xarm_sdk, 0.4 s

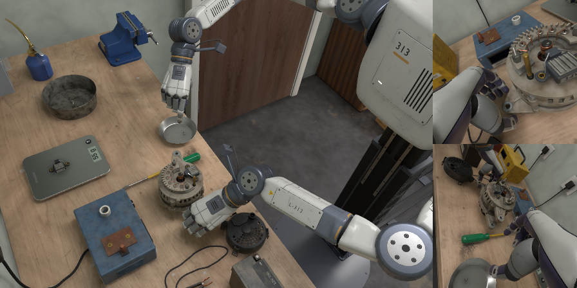R 486 -382 164, 5 5 -100, 64 76 7, 41, tips 15 8 125, 15 84 126, 6 44 74, -10 40 66, -22 39 59. L 578 -115 52, 0 -28 -96, -100 1 0, 44, tips 15 -17 124, 21 -76 125, 4 -76 125, -12 -76 122, -28 -79 109. Base. Camera 833 280 914, -38 -52 -77, -85 53 6
right.set_servo_cartesian([485.9, -381.6, 164.3, 176.1, 0.3, 139.9])
right.set_gripper_position(360)
right.move_thumb(15.1, 8.0, 124.7)
right.move_index(15.3, 83.7, 125.7)
right.move_middle(6.4, 43.6, 74.0)
right.move_ring(-9.8, 40.0, 65.9)
right.move_little(-21.5, 38.8, 59.4)
left.set_servo_cartesian([578.4, -115.1, 52.1, 180.0, -16.2, -90.8])
left.set_gripper_position(389)
left.move_thumb(15.1, -17.4, 124.3)
left.move_index(20.7, -76.5, 125.1)
left.move_middle(4.2, -76.1, 125.0)
left.move_ring(-12.4, -76.5, 122.0)
left.move_little(-27.7, -78.8, 109.2)
base.move(0.0, 0.0, 0.0)

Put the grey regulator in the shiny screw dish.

right.set_servo_cartesian([532.0, -315.8, 193.5, 176.0, 0.2, 141.4])
right.set_gripper_position(232)
right.move_thumb(15.1, 17.2, 124.8)
right.move_index(15.3, 75.5, 125.7)
right.move_middle(6.4, 43.6, 74.1)
right.move_ring(-9.9, 39.9, 66.0)
right.move_little(-21.3, 38.8, 58.9)
left.set_servo_cartesian([578.7, -115.1, 51.9, 180.0, -16.2, -90.8])
left.set_gripper_position(388)
left.move_thumb(15.1, -16.9, 124.3)
left.move_middle(4.1, -76.8, 125.5)
left.move_ring(-12.4, -76.6, 122.0)
left.move_little(-27.6, -79.2, 109.1)
base.move(-0.1, 0.0, 0.0)
